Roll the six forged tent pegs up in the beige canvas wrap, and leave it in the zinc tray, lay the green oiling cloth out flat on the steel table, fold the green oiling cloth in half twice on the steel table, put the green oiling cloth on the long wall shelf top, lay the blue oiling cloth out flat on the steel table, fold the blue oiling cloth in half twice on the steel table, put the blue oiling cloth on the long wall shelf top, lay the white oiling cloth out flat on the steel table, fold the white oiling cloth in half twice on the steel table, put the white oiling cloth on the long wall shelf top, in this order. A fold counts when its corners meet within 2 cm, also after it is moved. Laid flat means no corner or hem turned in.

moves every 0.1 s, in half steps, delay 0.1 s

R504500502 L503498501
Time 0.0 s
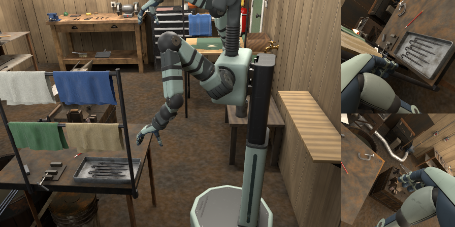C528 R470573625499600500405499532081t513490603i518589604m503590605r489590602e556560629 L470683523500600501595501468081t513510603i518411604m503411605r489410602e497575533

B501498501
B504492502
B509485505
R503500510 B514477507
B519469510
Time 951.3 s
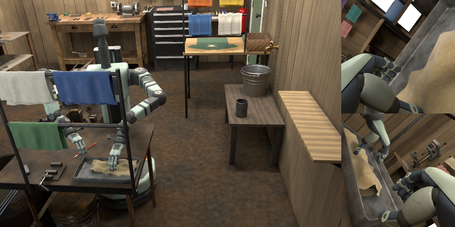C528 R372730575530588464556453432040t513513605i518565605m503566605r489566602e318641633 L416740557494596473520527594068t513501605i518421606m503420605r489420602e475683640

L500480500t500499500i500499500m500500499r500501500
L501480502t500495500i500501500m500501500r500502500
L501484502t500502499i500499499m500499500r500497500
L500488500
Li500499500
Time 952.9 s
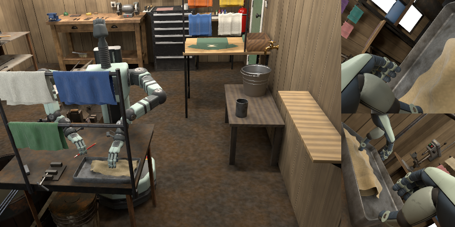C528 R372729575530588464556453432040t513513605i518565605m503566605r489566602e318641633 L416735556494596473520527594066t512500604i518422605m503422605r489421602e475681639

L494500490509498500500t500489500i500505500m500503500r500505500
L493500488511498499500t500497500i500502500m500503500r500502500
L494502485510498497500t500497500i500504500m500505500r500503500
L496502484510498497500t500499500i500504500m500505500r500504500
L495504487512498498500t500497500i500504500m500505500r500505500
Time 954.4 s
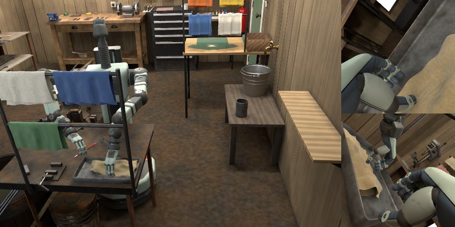C528 R372730575530588464556453432040t513513605i518565605m503566605r489566602e318641633 L413743549500600503518497598033t513483604i518437605m503437605r490437602e449678631

L500506504506500499500t500498500i500502500r500504500
L501502506506500499500t500493499i500506499m500503500r500507500
L502498508506498499500t500500501i500502500r500501500
L501498511506500499500t500497500i500503500m500502500r500503500
L502498512506500499500t500503500i500500501r500499500
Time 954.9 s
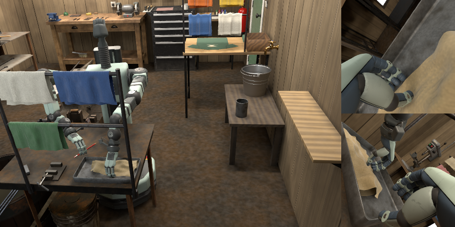C528 R372730575530588464556453432040t513513605i518565605m503566605r489566602e318641633 L413745549502600509517490598022t513476604i518443605m503442605r490443602e439679631

L502498515504500500500t500498500i500501500m500501500r500502500
L502498515504500500500t501489497i500506498m500503499r500504500
L503498514506500499500t502480493i499511496m500506498
L502496512t502479492i499513496m500507498r500504500
L502494512
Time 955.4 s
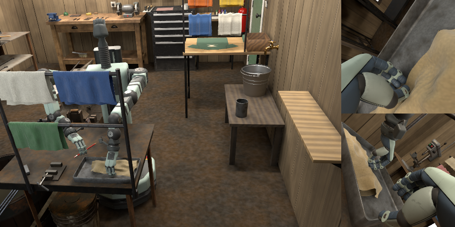C528 R372730575530588464556453432040t513513605i518565605m503566605r489566602e318641633 L413745551503599515518485597000t514460599i517453602m503447603r490447602e434678632

L507494512i500506498m500504499r500503500
L506490510t501496499i500506498m500502500r500503500
L502486508498500501500t499515506i501495502m500497502r500499500
L499486507t499512505i501496501r500499500
L502492508t499512504i500497501m500498502r500498500
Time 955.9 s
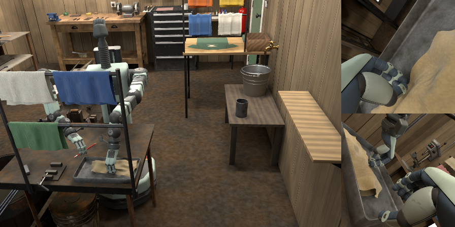C528 R372730575530588464556453432040t513513605i518565605m503566605r489566602e318641633 L413742553503599514518486597006t513467603i518449604m503448604r490449603e441676631

L501494506i500499501
hold
hold
hold
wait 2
L504498507
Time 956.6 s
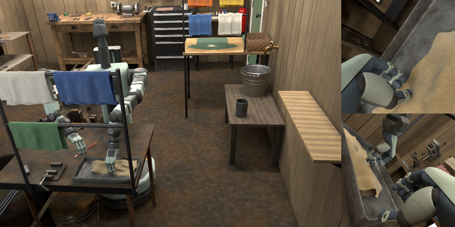C528 R372730575530588464556453432040t513513605i518565605m503566605r489566602e318641633 L413742553503599514518486597012t512472604i518448605m503448605r489448603e441676631

hold
hold
L501500506
hold
hold
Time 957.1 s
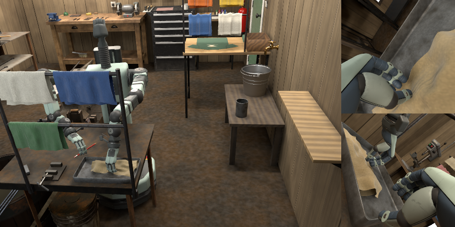C528 R372730575530588464556453432040t513513605i518565605m503566605r489566602e318641633 L414742553503599514518486597012t512472604i518448605m503448605r489448603e443676631

hold
R504502500499498498500 L502496503498500501500t500501500
R509506495496496498500r500499500 L503492505t500502500i500499500m500499500r500499500
R515510489494492494500i500499500m500499500 L505488504497500499500
R521514484492488491500t500501500m500498500r500498500 L509484504496502500500t500502500i500498500m500498500r500498500
R525520479489484488500t500504500i500498500m500499500r500499500 L512480505
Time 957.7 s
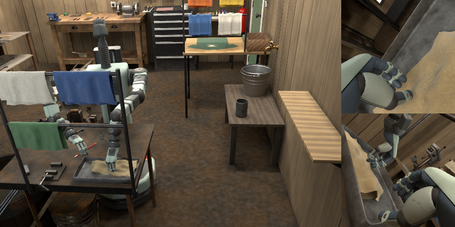C528 R375731573534586463558450436039t513513605i518565605m503565605r489565602e318644631 L414740553503599512518487598015t512474604i518447605m503447605r489447603e445676631

R529522479486482487500t501509499i500495500m500498500r500498500 L514478504497502502500t500502500i500498500m500498500r500498500
R529522482487482485500t500501500i500499500m500499500r500499500e504544486 L515480503494504501500r500498500e530504504
R526520485488482486500t500506499i500496499m500497500r500498500e504576482 L519482505494504501500t501502500r500498500
R522520490489484488500t499498500i500501500m500499500r500499500 L524486505494502501500t501503500i500497500m500497500r500497500
R517518493491488492500i500499500m500499500r500498500 L524486502492502502500t500502500i500498500m500498500
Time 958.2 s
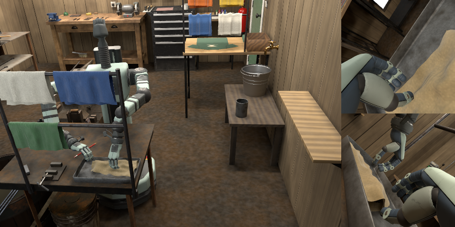C528 R382737567550577461560436452029t513520604i518561605m503562605r489563602e319661626 L418736553502600508521492597019t513477604i518445605m503445605r489444603e454675632

R515514498494494494500m500499500 L527488503492504502500t500504500i500495500m500495500r500495500
R515514498t500500501 L531490506492506502500t500502500i500499500m500499500r500498500
R513510499t500504500i500498500r500499500 L525492504494504501500t500504500i500496500m500496500r500496500
R513506499t500501500i500499500m500499500 L518496504494502501500t500502500i500499500m500499500r500499500
R512502498 L510498501t500505500i500496500m500496500r500496500
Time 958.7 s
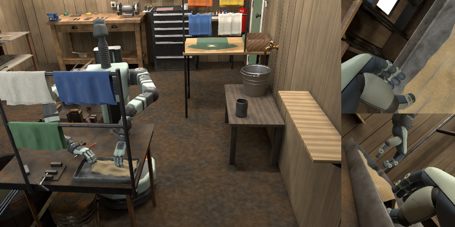C528 R386741566554574460560433456028t513520604i518560605m504561605r489561602e321670624 L425733553500600500524500597029t512481604i518440606m503440605r489439603e466675635

R514500497m500499500r500499500 L508500502t500502500i500499500m500499500r500499499
R514500497 L504498502t500504500i500496500m500496500r500496499
R514500497m500499500 L504498502t500501500i500499500m500499500r500499500
R513500499 Lt500503501i500497500m500497500r500497500
R512500500 Lt500501501i500499500m500499500r500499500
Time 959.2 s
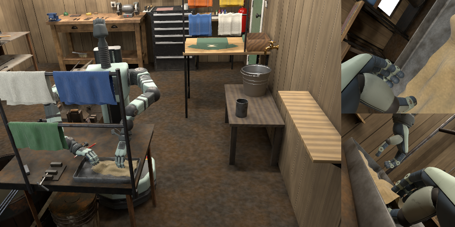C528 R390741565554574460560433456029t512519604i518560605m504560605r490560602e323671624 L427733553500600500524500597037t512485604i518436606m503436605r489436602e467675635

R509500500 Lt500502500i500498500m500498500r500498500
R504498500 Lr500499500
hold
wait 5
L498498501
R501498502
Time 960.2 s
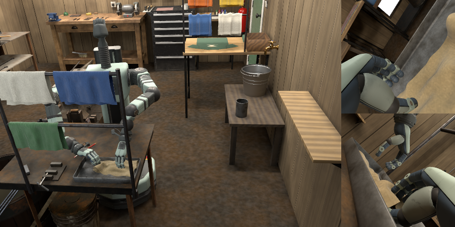C528 R391741564554574460560433456029t512519604i518560605m504560605r490560602e324672623 L427733553500600500524500597041t512487604i518435606m503434605r489434602e467675635

L499498503
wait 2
Rt500501500
R499498503i500499500m500499500r500498500
R499496503t500504500i500498500r500496500
R500494504499500498500t501510498i500494499m500497499r500494500
R500494504t500502500i500498500m500498500r500499500
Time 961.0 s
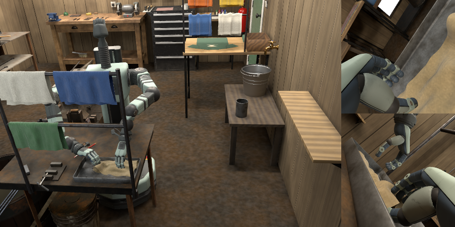C528 R391741564554574460559433456022t513523604i518557605m504558605r490556602e324671623 L427733553500600500524500597041t512487604i518435606m503434605r489434602e466675635

R498492505499500498500t501508498i500496499m500498499r500498500
R499490503496500498500t501516495i500491498m500495499r500497500
R499492503t502519494i500490497m500494499r500496500
R499492503499500498500t499493502i500503501m500501501r500501500
R499490503t499488504i500504502m500500501r500501500
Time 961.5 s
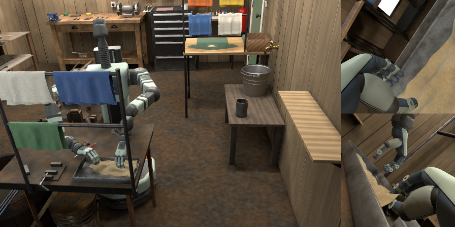C528 R391739565556572459558431457003t514536601i518550604m504553604r490553602e323671624 L427733553500600500524500597041t512487604i518435606m503434605r489434602e466675635

R499490503t500496502i500501501r500497500
R501490502t501510497i500494498m500497499
R501490502t500498501i500500501m500500501r500499500
R501490502t499497501i500501501m500501501r500499500
R498490501t500501500i500499500m500499500r500497500
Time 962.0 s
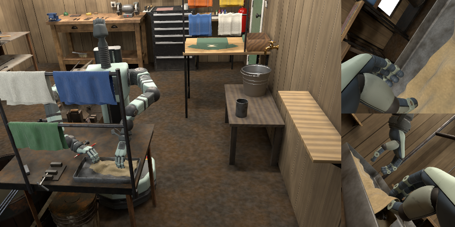C528 R391737565556572459558431457008t513531603i518551605m504553605r490551602e323669624 L427733553500600500524500597041t512487604i518435606m503434605r489434602e466675635

R498490501t500497501i500501500m500498500r500501500
R501492502i500501500
hold
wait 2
R500496500
R499494498499500498500
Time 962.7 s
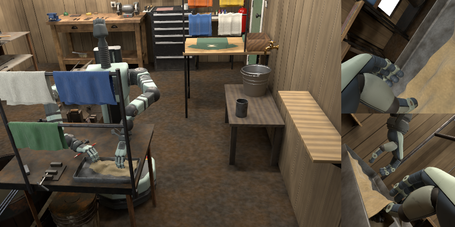C528 R391736565556572459558431457012t513527605i518552605m504552605r489552602e323668624 L427733553500600500524500597041t512487604i518435606m503434605r489434602e466675635

R500492496
R501492493499500498500t500499500i500501500m500501500r500501500
R503492489496500498500
R502492487
R502492487498500497500
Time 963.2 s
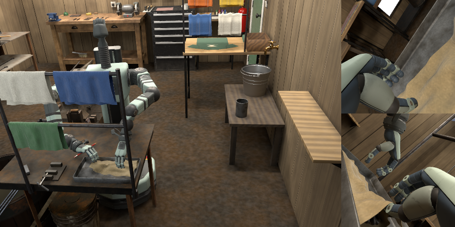C528 R392734562557570458557429458014t513526605i518552605m504552605r489553602e323669624 L427733553500600500524500597041t512487604i518435606m503434605r489434602e466675635

R499494487
R500496488
R500496488
R500498488
R500498491
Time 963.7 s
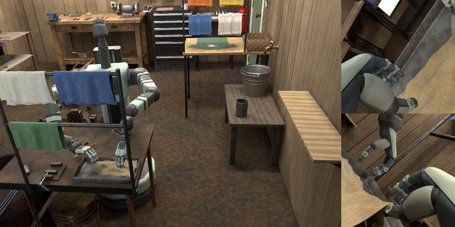C528 R392733558558570458556428459014t513526605i518553605m504552605r489553602e324671624 L427733553500600500524500597041t512487604i518435606m503434605r489434602e466675635

R499496494
hold
R500498500
hold
hold
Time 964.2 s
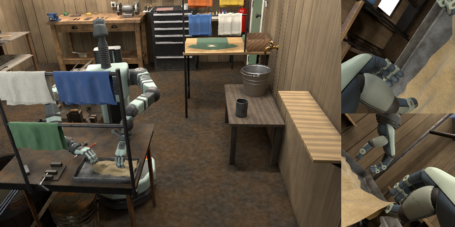C528 R392733556558570458556428459014t513526605i518552605m504552605r489553602e324671623 L427733553500600500524500597041t512487604i518435606m503434605r489434602e466675635

hold
Ri500499500r500499500
hold
Rt500502500i500498500m500498500r500498500
R499500503t500507498i500498499m500498499r500495500
R498500504t500501500i500499500m500499500r500499500
R498500504t500502500i500497500m500497500r500498500
R498500504t500504499i500498500m500499500r500497500
Rt500499500i500501500r500498500
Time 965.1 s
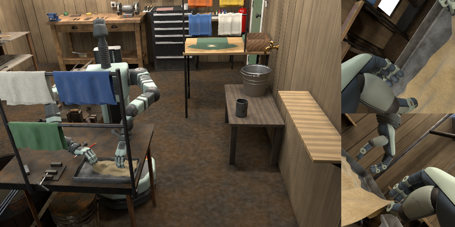C528 R391733557558569458556428459006t513531604i518549605m504549605r489549602e324672623 L427733553500600500524500597041t512487604i518435606m503434605r489434602e466675635

R499500503t500502500i500498500m500497500r500496500
R499500503t500502501i500497501m500496501r500495500
Rm500496500r500494500
Rt500504500i500495500m500495500r500494500
Rt500505500i500494499m500494500r500495500
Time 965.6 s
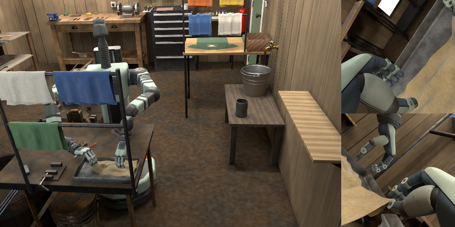C528 R391734557558569458556428459001t513533605i518547606m504546605r489542603e324672624 L427733553500600500524500597041t512487604i518435606m503434605r489434602e466675635

Ri500493499
Rt500504500i500493498m500494499
Rt500506498i499494498m500497498
Rt501518493i498490496m500494496
Rt503529487i498485493m501491495
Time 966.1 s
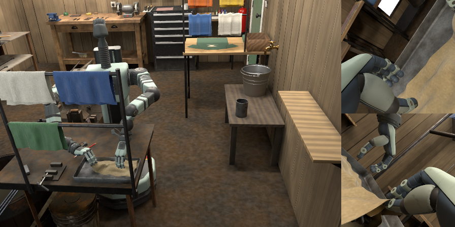C528 R391734557558570458556428459000t512531606i518544606m503542606r489538603e324672624 L427733553500600500524500597041t512487604i518435606m503434605r489434602e466675635

Rt504534483i498481491m501490494
Rm501490495
hold
hold
Rt505531484i498483492
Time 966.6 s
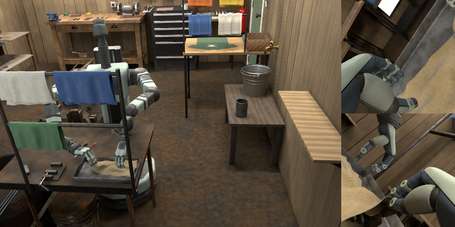C528 R391734557558570458556428459000t511535605i518542605m504541606r489538603e324672624 L427733553500600500524500597041t512487604i518435606m503434605r489434602e466675635

hold
hold
R500494504
R499490507501502502500
R499486510501504502500
R500482512501506502500
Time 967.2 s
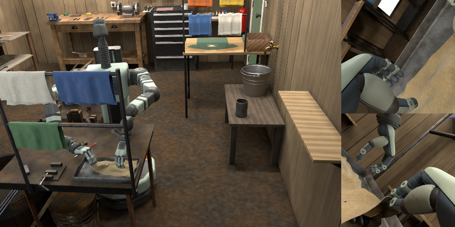C528 R391732558557570457556429457000t511535605i517542605m504541606r489538603e324669624 L427733553500600500524500597041t512487604i518435606m503434605r489434602e466675635

R500480516502508503500
R501478518502508503500
R500482521502508503500
R499484523503510505500
R500486525505510504500
